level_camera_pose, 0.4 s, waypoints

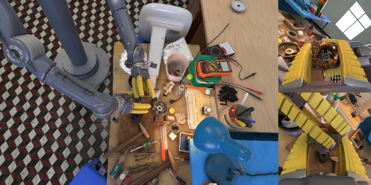R 72 832 277, 72 63 30, 60 -33 -73, 87. L 92 796 287, 21 7 -97, -66 -73 -20, 76. Camera 952, 7 93 36, 100 -7 0
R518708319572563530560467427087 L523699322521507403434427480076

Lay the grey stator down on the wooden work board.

R518709319571564530560467428086 L523698322521507402434427481066
